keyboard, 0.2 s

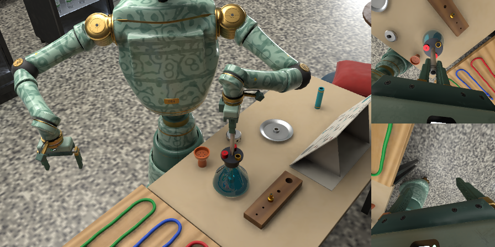R -498 999 919, 0 100 0, -100 0 -2, 110. L 109 896 969, 1 100 1, -23 1 -97, 16. Base. Camera 1213, -4 67 74, 100 6 0

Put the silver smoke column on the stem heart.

L> f1 z12
